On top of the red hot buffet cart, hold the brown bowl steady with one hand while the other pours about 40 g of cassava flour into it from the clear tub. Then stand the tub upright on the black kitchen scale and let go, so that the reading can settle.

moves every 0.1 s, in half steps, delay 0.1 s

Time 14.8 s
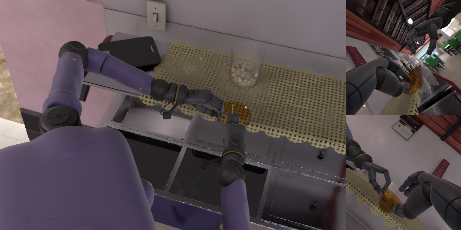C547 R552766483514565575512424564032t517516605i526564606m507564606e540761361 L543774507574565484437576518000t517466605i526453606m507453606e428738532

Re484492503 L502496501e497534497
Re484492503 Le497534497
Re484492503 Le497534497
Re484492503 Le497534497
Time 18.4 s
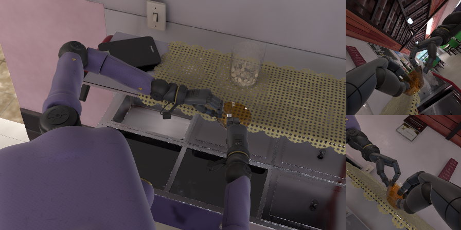C547 R554776492507564577506423564007t517529606i526552607m507552607e535758372 L543774507574566484437575518000t517466605i526453606m507453606e428738532

Rt500504500
Rt500504500m500494499
Rt500504500m500499499
Rt500501499i500497499m500498499
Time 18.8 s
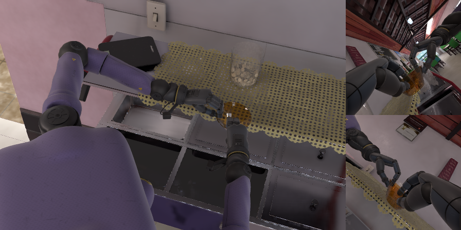C547 R554777492507564577506423564003t517533606i526552607m507552607e535758372 L543774507574566484437575518000t517466605i526453606m507453606e428738532

Rt501509496i500491496m500495498
Rt502518492i500484493m500490497
R497494497t503523488i500481490m500489495
R498492499t503522489m500490496
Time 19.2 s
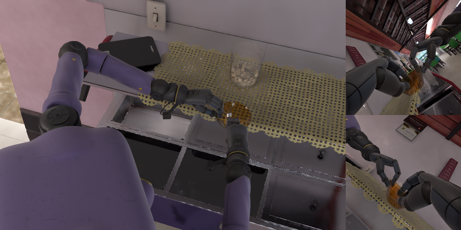C547 R554777492507564576507423564000t517536604i526550606m507550606e535758372 L543774507574566484437575518000t517466605i526453606m507453606e428738532

hold
R495496497499498498500
hold
R497496497
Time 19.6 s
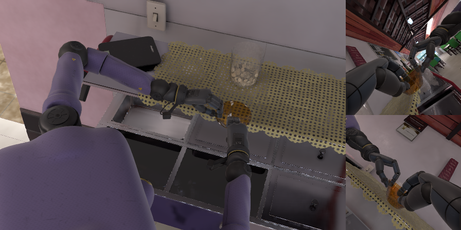C547 R554776492507564576506423564000t517537604i526549606m507549606e535757372 L543774507574566484437575518000t517466605i526454606m507454606e428738532

hold
hold
Lt503480492i500516490m500507497
Lt501492497i500507496m500503499
